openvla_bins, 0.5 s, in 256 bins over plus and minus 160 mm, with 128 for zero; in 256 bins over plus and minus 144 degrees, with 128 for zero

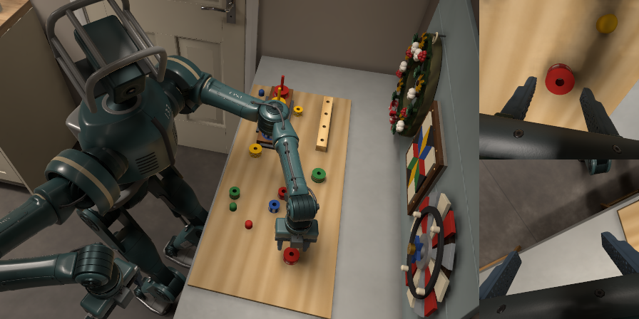R -261 321 873, -1 63 78, 47 -68 56, 110. L 151 249 1139, -1 62 78, 100 4 -3, 60. Base. Camera 1121, 0 -63 -78

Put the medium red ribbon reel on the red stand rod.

128 128 128 128 128 128 255 129 136 123 128 128 128 140 128 128 128
